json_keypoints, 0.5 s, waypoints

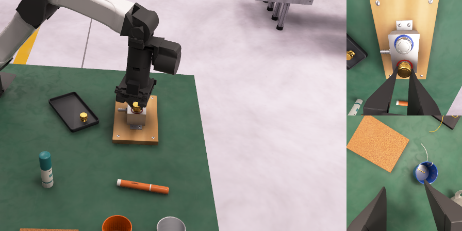R 346 -316 107, 34 19 -92, 77 -62 16, 75. L 489 258 75, -2 -10 -100, 100 -6 -2, 25. Camera 613 -622 776, -2 77 -63, 99 12 11
{"right": {"points": [305.4, -338.7, 217.3, 310.0, -286.1, 99.5, 383.0, -345.1, 114.3]}, "left": {"points": [491.9, 269.1, 194.6, 511.6, 256.3, 74.8, 466.6, 258.8, 75.6]}}

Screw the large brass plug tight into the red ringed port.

{"left": {"points": [498.0, 266.3, 194.5, 513.5, 240.8, 74.7, 465.8, 274.7, 75.6]}}
